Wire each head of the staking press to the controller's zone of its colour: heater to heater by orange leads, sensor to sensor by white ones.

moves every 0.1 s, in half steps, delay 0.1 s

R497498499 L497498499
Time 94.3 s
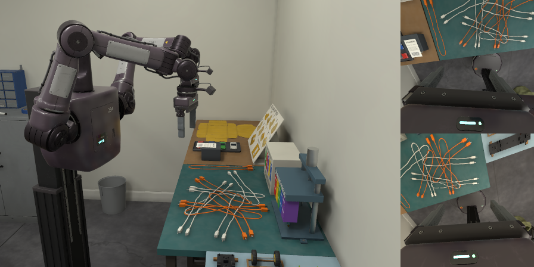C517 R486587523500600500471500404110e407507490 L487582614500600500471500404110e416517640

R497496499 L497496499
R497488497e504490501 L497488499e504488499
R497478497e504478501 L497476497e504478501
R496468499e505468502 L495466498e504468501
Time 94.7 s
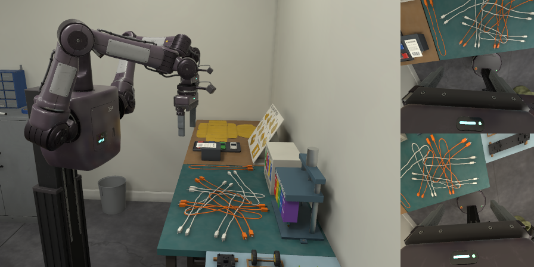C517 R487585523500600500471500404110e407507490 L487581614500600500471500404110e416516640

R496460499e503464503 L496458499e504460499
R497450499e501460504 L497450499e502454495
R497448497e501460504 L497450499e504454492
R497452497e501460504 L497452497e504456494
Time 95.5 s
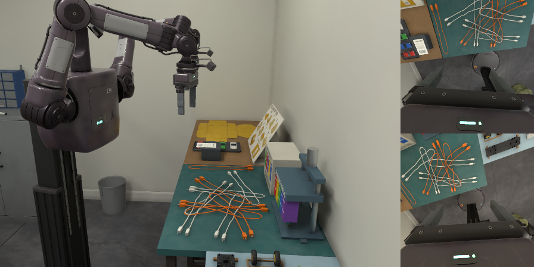C517 R487566523500600500471500404110e407487490 L487561614500600500471500404110e415496639

R497456499e503460501 L495456498e504458499
R495458498e503460503 L495458498e504460501
R495458498e503460503 L497458497e504460501
R497458497e505460502 L497458499e504458499
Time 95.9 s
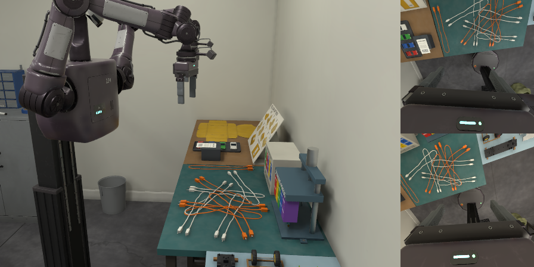C517 R486557523500600500471500404110e407480490 L487552614500600500471500404110e415489639

R497458499e505460502 L497458499e504458499
R497460499e505460502 L497458499e504458501
R497458499e504460501 L497456497e504458501
R497458497e504460501 L495456498e504458499
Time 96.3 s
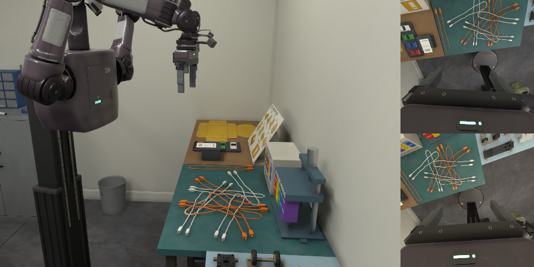C517 R487548523500600500471500404110e407471490 L487543614500600500471500404110e415479639

R495456498e504460501 L495456498e504458499
R495456498e505460502 L497458499e504458499
R497458499e505460502 L497458499e506458500
R497466499e507462502 L497464499e506462504
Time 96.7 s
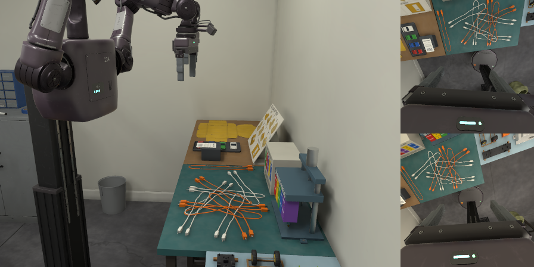C517 R486538523500600500471500404110e407459490 L487533614500600500471500404110e415468639

R497476499e509468501 L497474497e507470506
R495486498e506482500 L495486498e505484502
hold
hold
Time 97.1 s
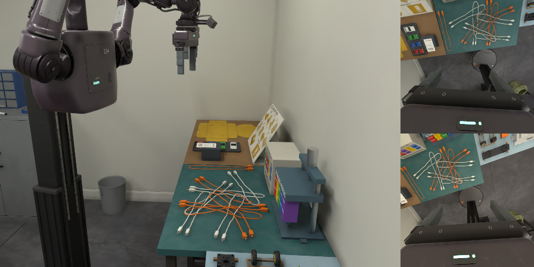C517 R486535523500600500471500404110e407455489 L487530614500600500471500404110e416464640

L497496499
hold
R497498499
B500501498
B499502491
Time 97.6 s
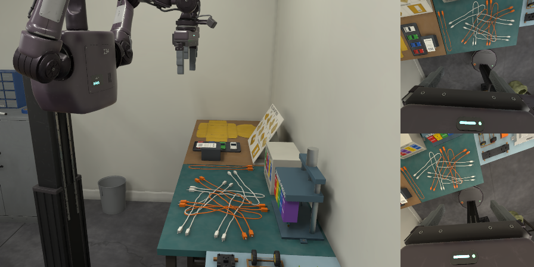C517 R486535523500600500471500404110e407455490 L487530614500600500471500404110e416464640

B498505480
B498508468
B498511458
B497513449
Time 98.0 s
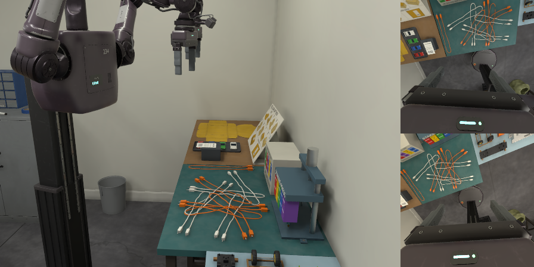C517 R485535519500600500466500406110e404455490 L491530610500600500466500406110e421464640

B496515441
B496517434
B496518429
B496519425
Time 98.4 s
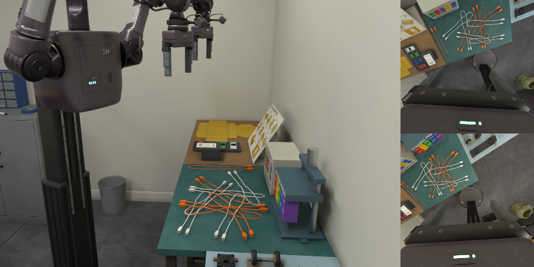C517 R478535506500600500447500415110e391455494 L502530593500600500448500415110e442464636

L495498498 B496519423
B495520422
B495519424
B496518427
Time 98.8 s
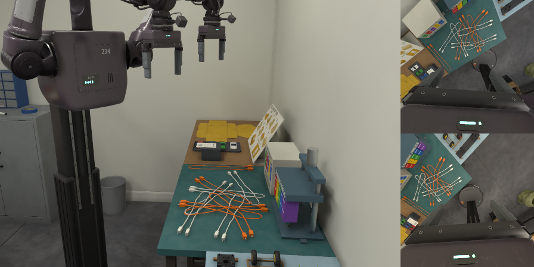C517 R468535494500600500431500428110e382455499 L510530574500600500431500428110e458464630

B497517432
B496516438
B496514445
B497512454
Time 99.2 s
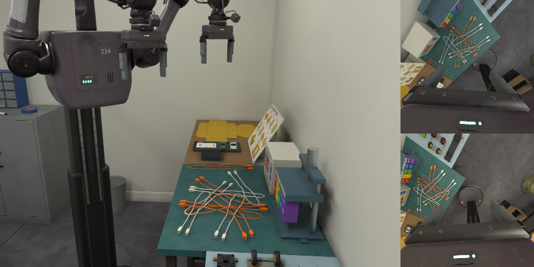C517 R455535483500600500416500446110e371455509 L514530551500600500416500445110e477464616

B498509464
B498506474
B499503485
hold
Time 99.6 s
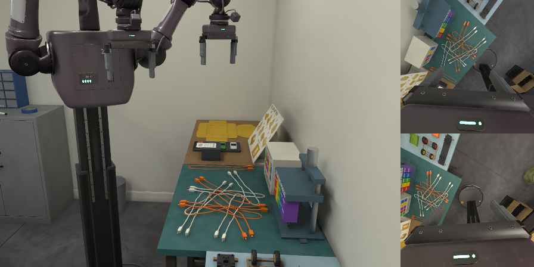C517 R448535479500600500411500454110e368455513 L514530541500600500411500454110e483464611

hold
hold
hold
hold
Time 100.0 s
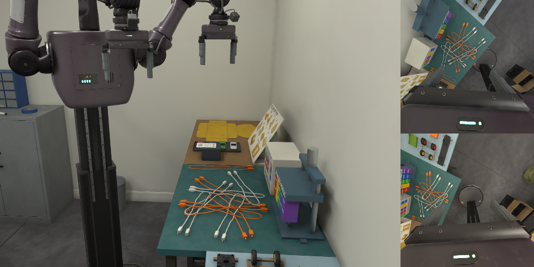C517 R448535479500600500411500455110e368455513 L513530541500600500411500455110e483464611

L498502501500502500500
L499510498500504500500
L502520493500508500500e524510491
L507530489501512502500e534518490
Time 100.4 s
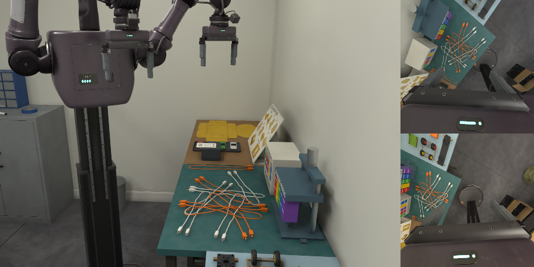C517 R448535479500600500411500455110e368455513 L514531540500600500410500457110e484464610

L510540486499516503500e543524489
L511548483499520503500e547530489
L508558482497522503500e552538490
L508568480495524504500e556546490
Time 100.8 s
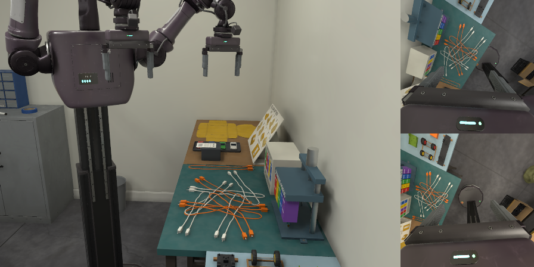C517 R448535479500600500411500455110e368455513 L517543536497600500404497471110e495472608

L507574478495526504500e558554489
L504582477492526503500e558564489
L501590474491524503500e557576494
L497594475489524504500e554584497
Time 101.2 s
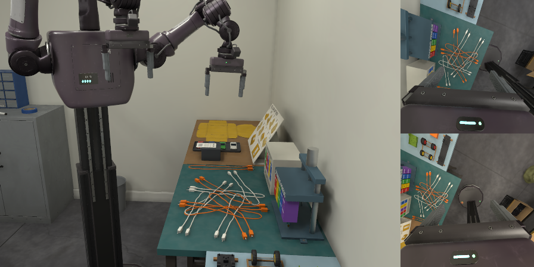C517 R448535479500600500411500455110e368455513 L519559531494600496401493488110e505481607

L492596479487522505500e548592502
L489598483484518504500e537596508
L484600487484516504500e528598511
L482598492485512501500e518600515
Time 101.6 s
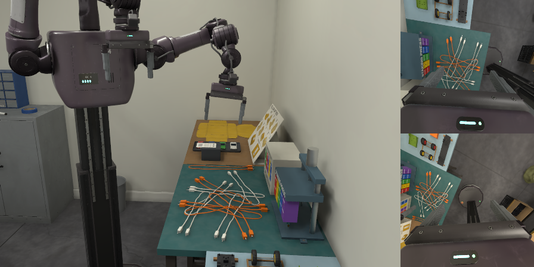C517 R448535479500600500411500455110e368455513 L518581527488599488401489505110e515502608

L482596496485508499500e508602521
L481592505485504499500e496602529
L481588513487500500500e483594536
L481584518489496498500e474586535
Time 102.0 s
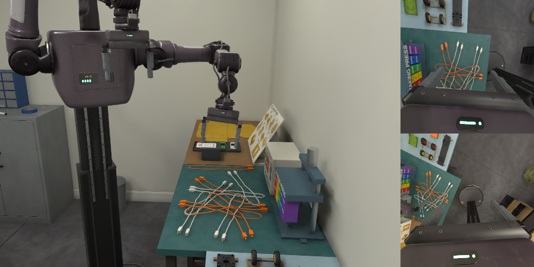C517 R448535479500600500411500455110e368454513 L514603526487597478401489511110e516525613

L482580528492494496500e466580536
L485574533496492495500
L485568540498490494500
L486562543500488494500e451554539
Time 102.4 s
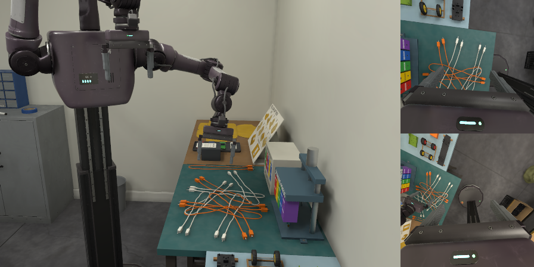C517 R448535479500600500411500455110e368455513 L511622533491596472400492506110e506546625

L487556547502488493500e447548536
L487548547504488494500e452538530
L487542547506490493500e455528527
L489536545506490493500e460522523
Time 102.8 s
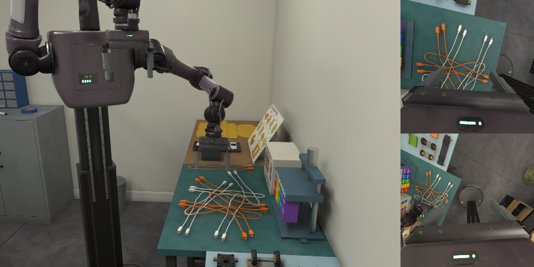C517 R448535479500600500411500455110e368455513 L509634544498597475400497497110e495555633

L489528540507492495500e464518519
L492522535506492498500e471514515
L493516528504494499500e478508510
L494508517e487506505
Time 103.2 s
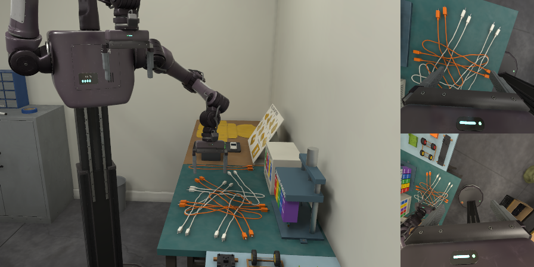C517 R448535479500600500411500455110e368455513 L508639551501598478400499491110e489558636

L496502508502498499500
L497500503
hold
hold
hold
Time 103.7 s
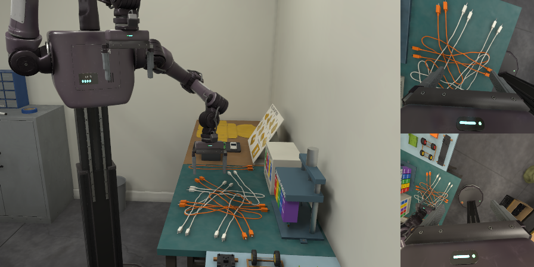C517 R448535479500600500411500455110e368455513 L508640552502598479401499490110e487559637

hold
hold
L494496502
hold
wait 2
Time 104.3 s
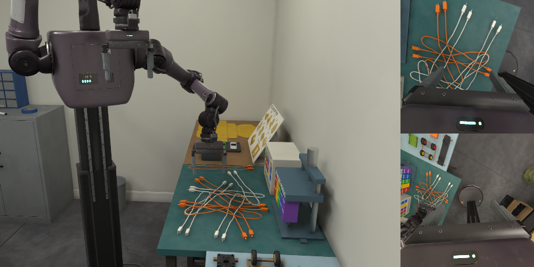C517 R448535479500600500411500455110e368455513 L507640553501598479400499490110e487559638

L498498501499500498460
L497498499499502498460
L494502496499502498460
L491506486497504499500
L480522463493512498500
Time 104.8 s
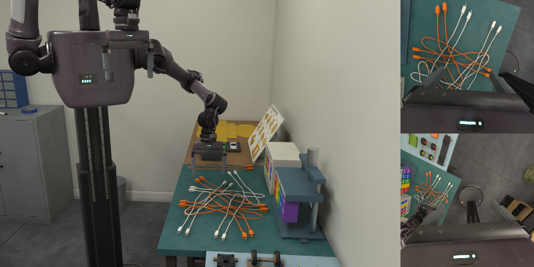C517 R448535479500600500411500455110e368455513 L507640552502598479400500491105e487559638

L468538437487518498460
L458550415483524500460
L454558402479530501460
L451560396477532502470
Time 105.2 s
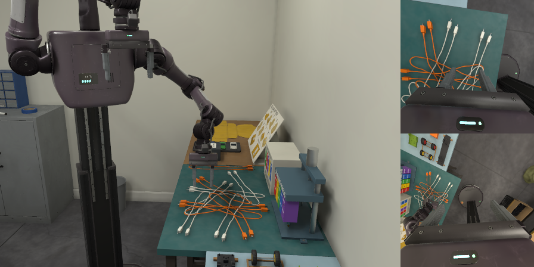C517 R448535479500600500411500455110e368455513 L498652534497594467400500510040e488568629

L450560399477530502500
L456552416482526502500
L466542436486520503500
L478526463490512502500
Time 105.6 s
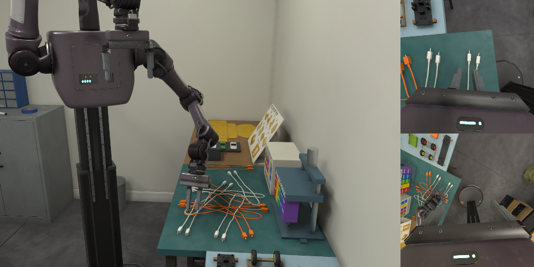C517 R448535479500600500411500455110e368455513 L489663515487589457404500529024e486579617

L488514485
hold
hold
hold
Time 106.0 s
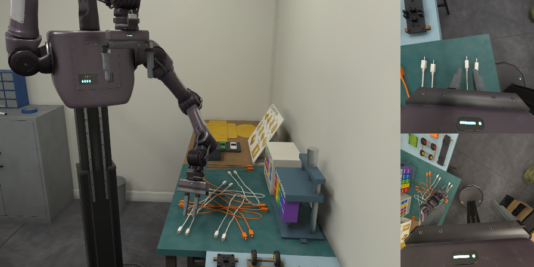C517 R448535479500600500411500455110e368455513 L488666513486588455405501531024e485580616

hold
hold
hold
L498502501501496502500
L497506497499492503500
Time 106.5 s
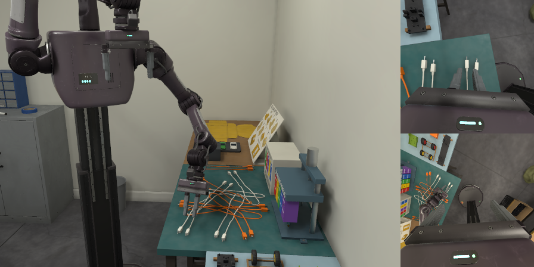C517 R448535479500600500411500455110e368455513 L488665513486588455405501531024e485580616

L496520489498490501500
L494536483498490501500
L492544479498492501500
L492544479
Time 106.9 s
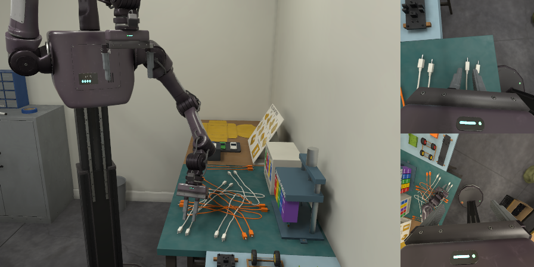C517 R448535479500600500411500455110e368455513 L488670511488588453403499524024e483583614

L495532485
L495516493
L497504499
hold
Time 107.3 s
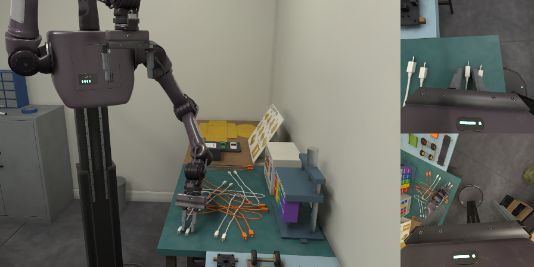C517 R448535479500600500411500455110e368455513 L487678507489588453403499523024e480587609

hold
hold
hold
L498498501500500500476
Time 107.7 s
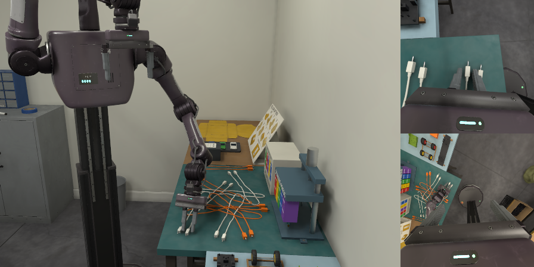C517 R448535479500600500411500455110e368455513 L487678508489588453403499523024e480587609

hold
hold
hold
hold
hold
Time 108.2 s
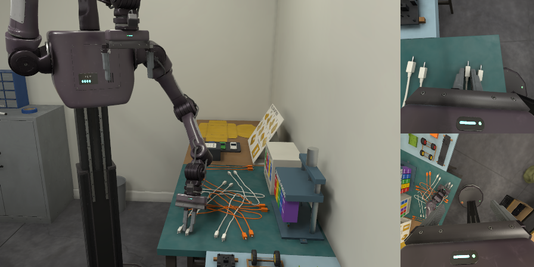C517 R448535479500600500411500455110e368455513 L487678508488587453403499523011e480587609

L498496501
L498490501
L499476504
L503458509500496500500
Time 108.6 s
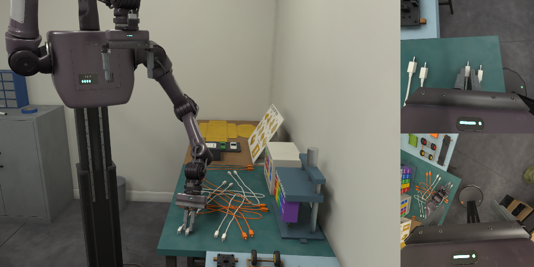C517 R448535479500600500411500455110e368455513 L487675508489587453403499523011e481586610

L521452511500486500500
L543458514500470500500
L568468518500450500500
L592476520499434498500
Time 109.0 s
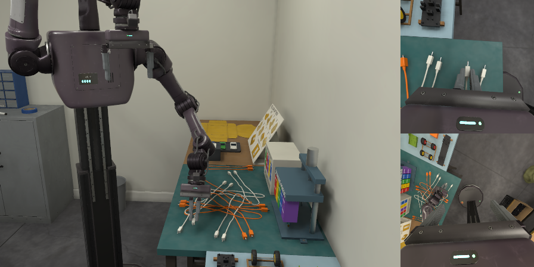C517 R448535479500600500411500455110e368455513 L497667511499588452400499500011e480583616

L606480521499424498500
L610482522499420498500
L613482523499418498500
L613480523499418498500
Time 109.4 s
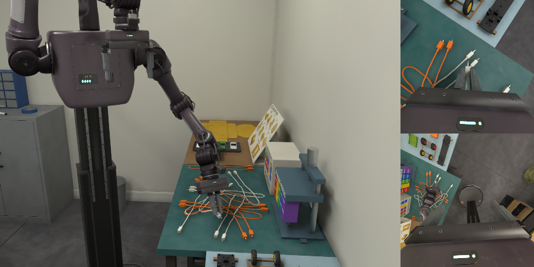C517 R448535479500600500411500455110e368455513 L518663514524587457413499450011e476585617

L611480523499420498500
L611480523499420498500
L606482523499424498500
L597484520501430497500
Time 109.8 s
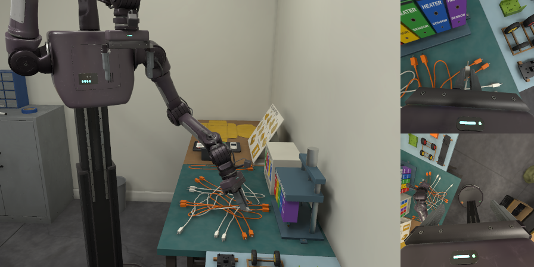C517 R448535479500600500411500455110e368455513 L543660519544587478458499409011e473591608

L576492515501446497500
L548502508499466498500
L525508506500484500500
L510506503502494499500
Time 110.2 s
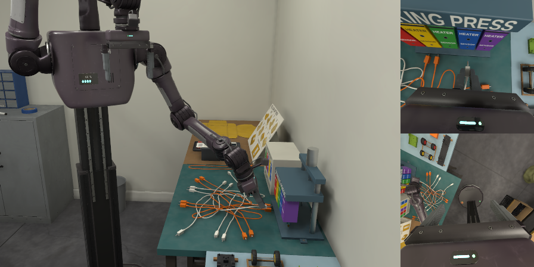C517 R448535479500600500411500455110e368455513 L559660522549587496493500400011e478592595

L502502499
hold
hold
L498498501
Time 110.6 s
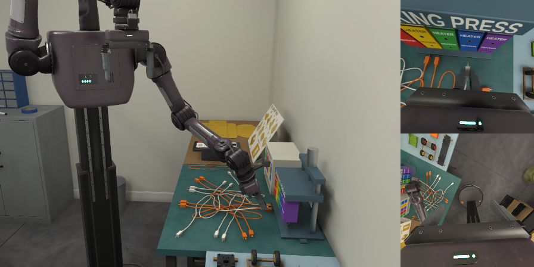C517 R448535479500600500411500455110e368455513 L559661522550587497493500400011e479592594

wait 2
L503496501
L507496502498500501500
L515498501
L522498501
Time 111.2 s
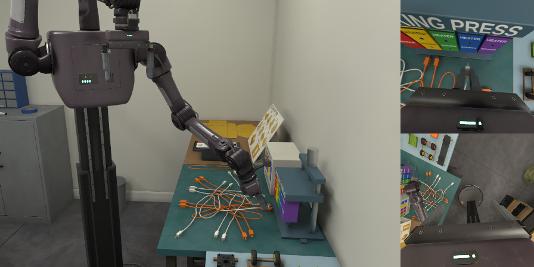C517 R448535479500600500411500455110e368455513 L561661522549587496493499400011e479592593

L523496500
L522498501
L519498499
L519496499
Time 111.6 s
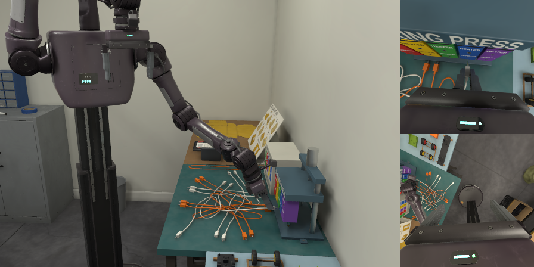C517 R448535479500600500411500455110e368455513 L566661521549587496493500400011e482591590

L519496499
L521498499
L513498500
hold
